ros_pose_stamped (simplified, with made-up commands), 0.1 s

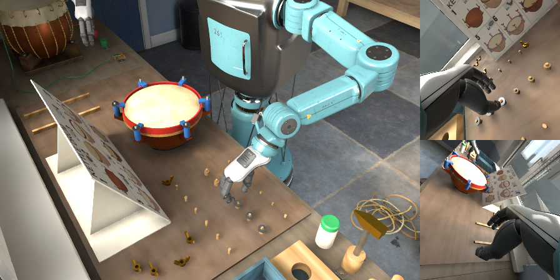R 499 -330 212, 0 0 -100, 62 79 0, 60, tips 15 9 124, 21 84 125, 4 84 125. L 569 414 68, 1 0 -100, -98 18 -1, 29, tips 15 -25 124, 24 -69 126, 7 -69 125. Base. Camera 1046 800 790, -52 -53 -67, -71 71 -1
right_pose: {position: {x: 0.4986, y: -0.3297, z: 0.2115}, orientation: {x: -0.328, y: -0.945, z: 0.001, w: 0.001}}
right_gripper: {position: 0.0598}
right_thumb: {thumb_x: 0.0153, thumb_y: 0.0093, thumb_z: 0.1240}
right_index: {index_x: 0.0215, index_y: 0.0838, index_z: 0.1250}
right_middle: {middle_x: 0.0042, middle_y: 0.0844, middle_z: 0.1253}
left_pose: {position: {x: 0.5689, y: 0.4138, z: 0.0683}, orientation: {x: -0.641, y: 0.768, z: -0.002, w: 0.002}}
left_gripper: {position: 0.0288}
left_thumb: {thumb_x: 0.0148, thumb_y: -0.0250, thumb_z: 0.1242}
left_index: {index_x: 0.0238, index_y: -0.0687, index_z: 0.1257}
left_middle: {middle_x: 0.0069, middle_y: -0.0688, middle_z: 0.1250}
base: {forward: 0.0000, left: 0.0000, turn_left: 0.000}

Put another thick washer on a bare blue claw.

right_gripper: {position: 0.0599}
right_thumb: {thumb_x: 0.0154, thumb_y: 0.0090, thumb_z: 0.1240}
right_index: {index_x: 0.0213, index_y: 0.0830, index_z: 0.1254}
right_middle: {middle_x: 0.0042, middle_y: 0.0846, middle_z: 0.1254}
left_pose: {position: {x: 0.5683, y: 0.4139, z: 0.0621}, orientation: {x: -0.641, y: 0.768, z: -0.003, w: 0.002}}
left_gripper: {position: 0.0289}
left_index: {index_x: 0.0238, index_y: -0.0688, index_z: 0.1257}
left_middle: {middle_x: 0.0069, middle_y: -0.0688, middle_z: 0.1249}
base: {forward: 0.0000, left: -0.0001, turn_left: 0.000}
